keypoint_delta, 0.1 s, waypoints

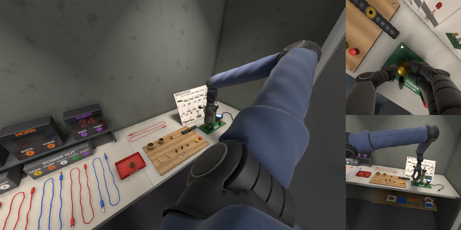R 289 640 846, 0 100 1, 31 -1 95, 25, tips 0 -24 178, 15 23 179, -15 22 179. Base. Head -57 33. Camera 700, 0 55 83, 100 0 0

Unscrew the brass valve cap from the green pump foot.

R500500500505500514495500485t500512494i500492496m500492496 B500500500
